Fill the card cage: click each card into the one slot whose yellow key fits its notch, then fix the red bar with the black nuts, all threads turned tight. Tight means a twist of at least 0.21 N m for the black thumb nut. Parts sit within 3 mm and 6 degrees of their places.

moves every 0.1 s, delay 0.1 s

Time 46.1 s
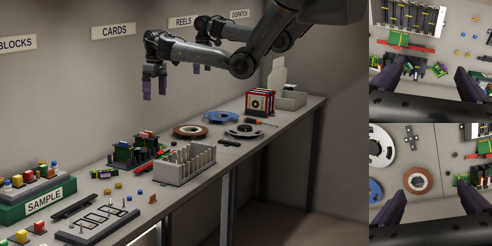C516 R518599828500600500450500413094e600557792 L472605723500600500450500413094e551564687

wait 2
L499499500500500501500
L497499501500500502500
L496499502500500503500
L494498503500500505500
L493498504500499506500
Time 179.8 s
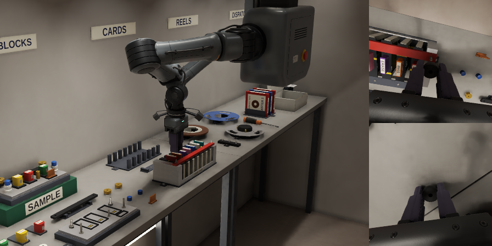C516 R487685821500600499450500587026e542567837 L494652704500600500454500411026e469553642

R506476492500488500500
R513478483500477500500
R517483476500471500500
R519486473500469499500
R520488472500468499500
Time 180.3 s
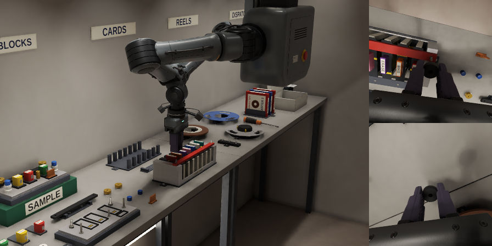C516 R492673814499600500427500568026e543556841 L494652704500600500454500411026e469553642

R520488471500468500500e501492502
R521488471500468500500e501496502
R521488471500468500500e502497502
R519488471500468500500e499496499
R519488472500468499500
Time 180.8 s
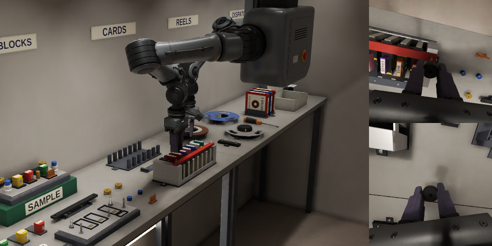C516 R504666799499600500401499512026e544551842 L494652704500600500454500411026e469553642

R520489472500468499500
R520488472500468500500
R520488471500468500500
R520488471500468500500
R519488471500468500500
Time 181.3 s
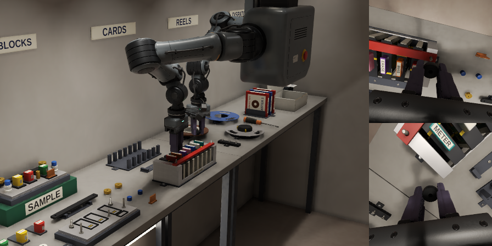C516 R515660783500600500412500452026e539545837 L494652704500600500454500411026e469553642

R520488472500469499500
R519489473500470499500
R517490475500472500500
R513492482500479500500
R509494489500487500500
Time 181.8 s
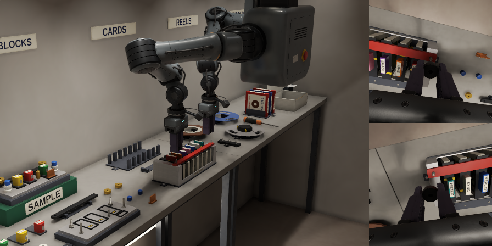C516 R526653768500600500454500411026e533539827 L494652704500600500454500411026e469553642

R504497494500493500500
hold
hold
hold
R500504500 L499504500
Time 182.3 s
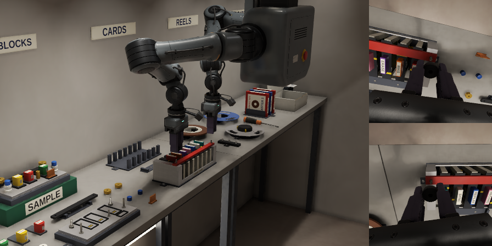C516 R529652765500600500467500406026e532538824 L494652704500600500454500411026e469553642

R500508500 L499508499
R500512499500500499500 L500512499
R499515499 L499515500
R499515500 L499515500
R500513500 L500513500
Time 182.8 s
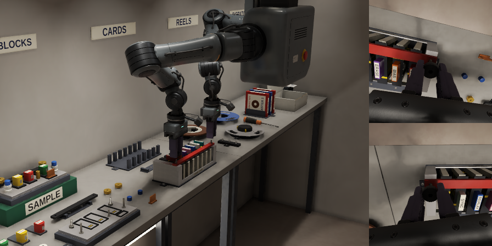C516 R528658765501600500467501406026e531542823 L493658704500600500454500411026e469556642

R500510500 L501510500
R501508500 L501508500
R500506500 L501510500
R500504501 L501511500
hold
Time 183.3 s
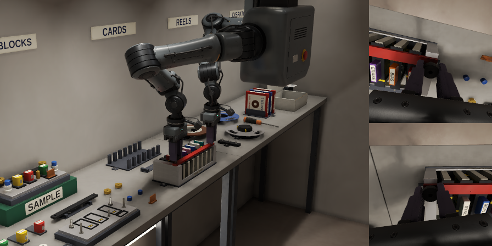C516 R529662765501600500467500406026e530546823 L493660704500600500453500412027e469558643

hold
L502510499
hold
L502509499
L502506499
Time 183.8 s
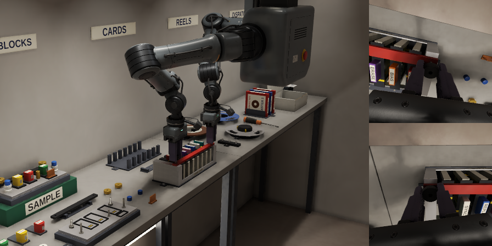C516 R529662765501600500467500406026e530546822 L493660704500600500453500412026e469558643

L502503499
L502496499
L502488499
L500482500e499488497
L500482500
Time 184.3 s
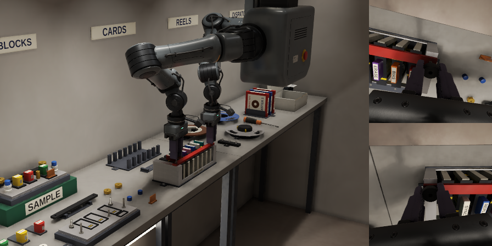C516 R529662765501600500467500406026e530546823 L493657704500600500454500411026e469557642

L500487500500500500500
L500492500
L499496500
hold
hold
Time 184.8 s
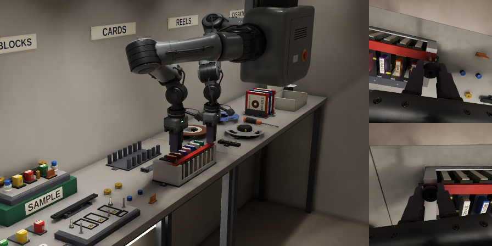C516 R529662765501600500466500406026e530546823 L493652704500600500454500411026e469553641

hold
L501503500501500501500
L501507500502500503500
L501512500502500504500
L500516501502500504500
L500515501
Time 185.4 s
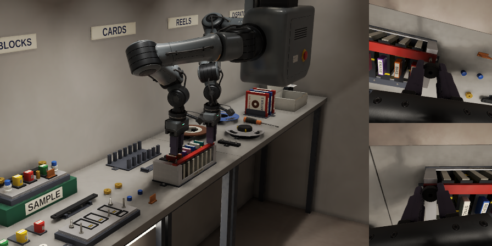C516 R529662765501600500466501406026e530546822 L494655704497600502454500411026e469555641

L500512500
L500510500
L500509500
L500508500
L500509500
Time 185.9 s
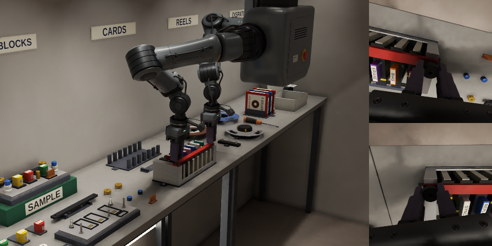C516 R529662765501600500467501406026e530546822 L493660704494600503453500412026e470558641

L500510500
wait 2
L500507500
L500503500
L500496500
L500489500e499492500
L500483500e498487499
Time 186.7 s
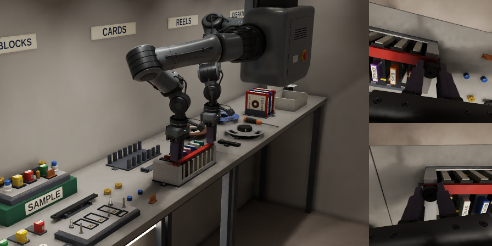C516 R529662765501600501466501406026e530546822 L494660704494600503454500411026e470558641

L500482500e500491498
L500487500e500494498
L500492500
L500496500
hold
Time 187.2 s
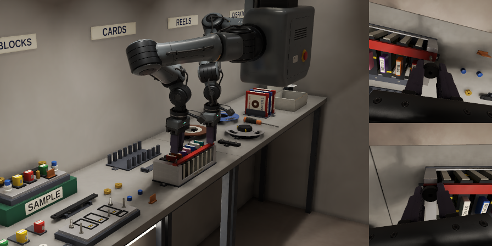C516 R529662765501600501466501406026e530546822 L494652704495600503454500411026e470554640

hold
L500504500501500501500
L500508500
L500512500501500502500
R500502500499500500500 L500515501501500502500
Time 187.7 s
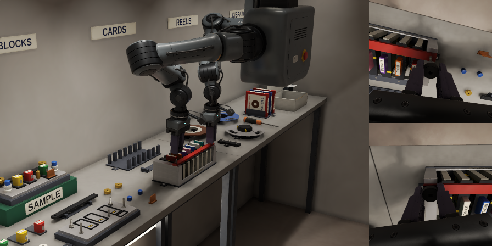C516 R529662765501600501466501406026e530546822 L494653704494600504454500411026e470555640

L500515501
L499513500
L500510500
L500508500
L500508500
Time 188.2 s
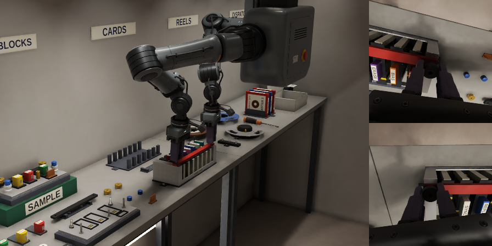C516 R529662765501600500466501406026e530546822 L493660704492600505453500411026e470559640

L500509500
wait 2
L500508500
L499506501
L499505501
L499503501
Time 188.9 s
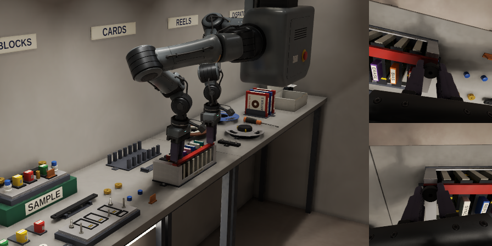C516 R529662765500600500466501406026e530546822 L493660704492600505453500412026e470559640

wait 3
L499503500
hold
L499503499
L499503499500500501500
hold
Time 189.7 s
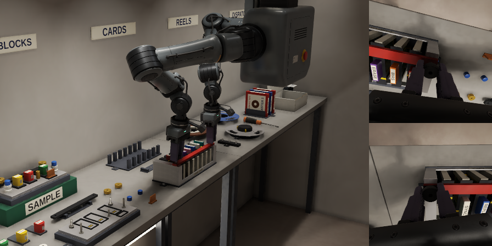C516 R529662765500600500466500406026e530546822 L493660704492600505453500411026e470559640

hold
hold
L500502500
L500503500
L500504500
L500503500
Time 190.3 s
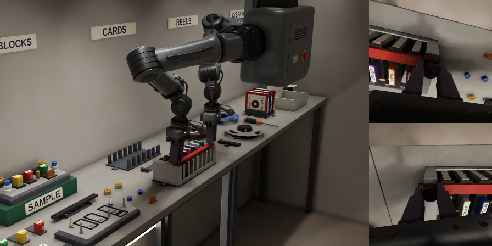C516 R529662765500600500466500406026e530546822 L493662704491599505453500412026e470559640

L500502500
hold
hold
hold
L499500500500500500510
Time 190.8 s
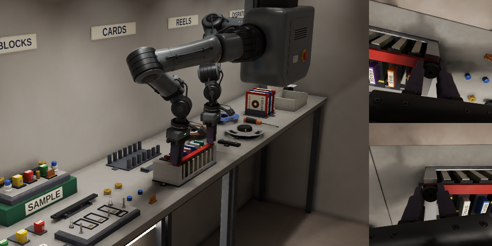C516 R529662765500600500466500406026e530546822 L493663704491599505453500412026e470560640

L499500500500500500508
hold
hold
L500500500499497497500
L501499501496492493500
L500499501496492492500
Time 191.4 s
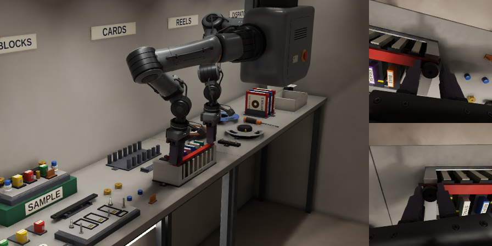C516 R529662765500600500466500406026e530546822 L493663704493600504455500411034e470560640

L500499501498496496500
hold
L501500500
L500500499500500500466
hold
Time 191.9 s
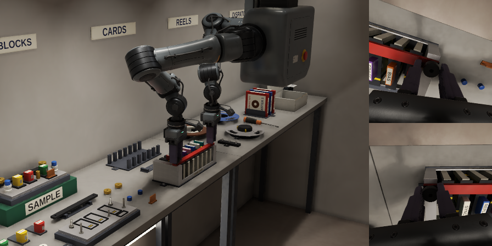C516 R529662765500600500466500406026e530546822 L493662704499600500462500408034e469559643

hold
hold
hold
hold
hold
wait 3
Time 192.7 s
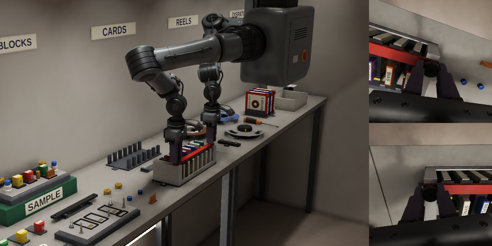C516 R529662765500600500466501406026e530546822 L493662704499600500462500408027e469559643

L500501501e499499502
L501502501e498498503
hold
hold
R500502500499525500500e501505505 L501502501500525500500
R500502500500550500500 L501502501500550500500
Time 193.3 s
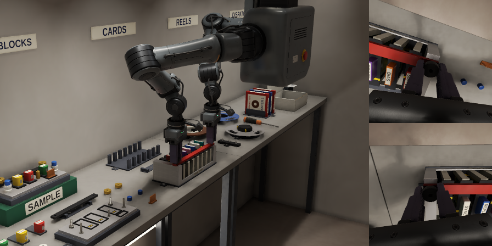C516 R529662765500600500466501406026e530546822 L493662704499600500462500408027e469559643

R500502500500558500500 L500502500500558500500
R500502501500559500500 L500502500500558500500e499497503
R500502501500559500500 L500502500500559500500
R500502501500559500500 L499502500500559500500
R500502501500559500500 L499502499500559501500
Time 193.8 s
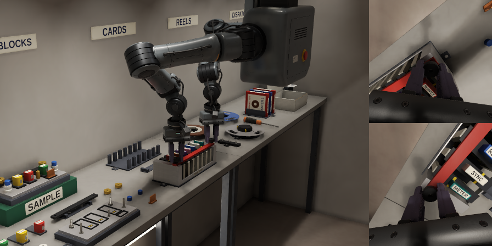C516 R529662765501600500402501481026e533554827 L494662704500600501401500486027e468557644

R500502501501559500500 L498502499500559501500
R500502501501560500500 L497502499499559501500
R500502501500560500500 L497502500500559501500
R500502501500559500500e505512503 L496502500500559501500
R500502501501559499500e501504501 L496502500500559501500
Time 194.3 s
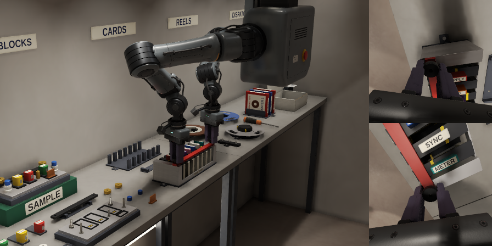C516 R529662765500600499441501580026e537563831 L494662704501600500444500583027e468556644

R500502501500559499500e500501499 L496502501500559501500e501505498
R500502500501559500500e500503500 L496502502500559501500
R500502501501559500500e498499498 L496502502501559501500
R500502500500559499500 L496502503501559501500
R500502500500560499500e500501500 L496502503501559501500
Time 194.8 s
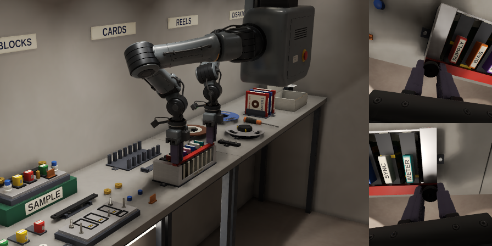C516 R529662765500600500546500589026e537564831 L494662703501600500551500586027e468556644

R500502500500560500500e499499498 L496502504501559501500e501504498
R500502500500559500500e501504500 L497502504501559501500
R500502500500559499500e499501498 L497502504501559501500
R500502500500559499500 L498502504501559500500
R500502500500559499500e499499499 L498502504501559500500
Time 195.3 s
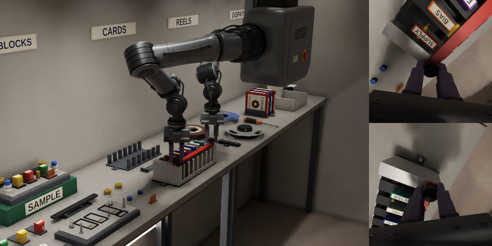C516 R529663765500600500600500497026e537564832 L494662703500600499600500492026e468556645

R500502500500559499500e498498498 L499502504501559500500e502505497
R500502500500559499500 L499502504501559500500
R500502500500560499500e500502499 L500502504501559500500
R500502501500555499500e498497498 L500502503501554500500
R500502501500534500500 L501502503501534499500
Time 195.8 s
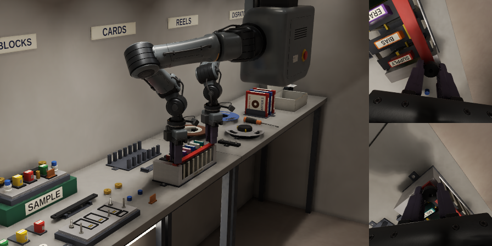C516 R529663765500600500540500408026e537565832 L493662703499600499536500407026e468557645

R500502501500512500500
L501502502501502500500
R500502501500501500500
hold
R500502501500500500510 L501502502501501500510
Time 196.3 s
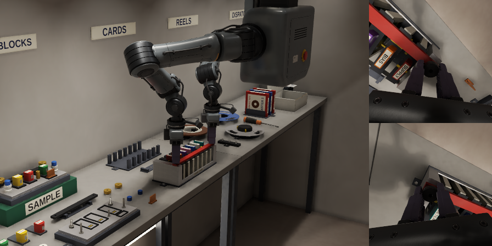C516 R529663765500600500511500401026e537565832 L493662704500600500507500400026e468556645

R500502501500500500508 L501502502500501500508
L501502502500500500500
hold
hold
hold
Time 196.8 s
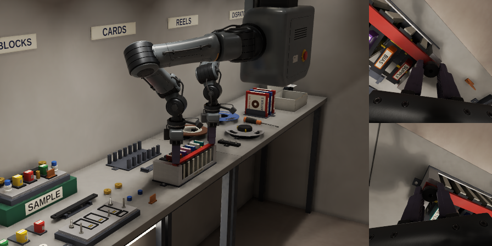C516 R529663765500600500511500401033e537565832 L493663704500600500506500400034e467556645

R499500499500496500500 L499500499500496500500
R499500499500476500500 L499500499501475500500
R500500500499455500500 L500500500501453500500
R501500500499446500500e495486496 L501500500500444500500
R500500501500443500500 L500500501500443500500
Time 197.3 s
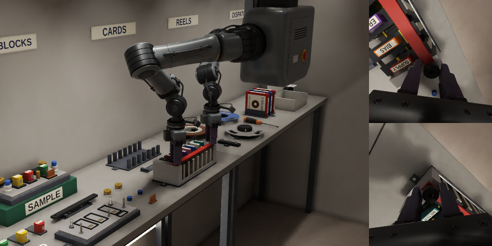C516 R528663765500600500545499411034e537563831 L493663704500600501542501409034e468558644

R499499500500443500500 L500500501500442500500e500503499
R500500500500444500500 L500500499500442499500
R501500500500444500500e494484493 L500500500501442500500e501501498
R500500499499443500500 L500501500500442500500
R500500500500443500500 L500500500500442500500
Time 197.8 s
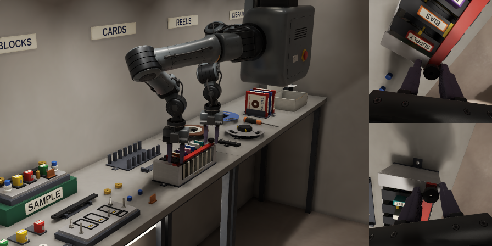C516 R529663765501600500600499498034e533555827 L493663704500600500600500498034e469559643

R500500501500443500500e493483491 L500500500500442500500
R500500499499443500500 L500500500500442500500
R500499500499443500500 L500500500500442500500e501503498
R500499500500444500500 L500500500500442500500
R500500500500444501500 L500501500500442500500
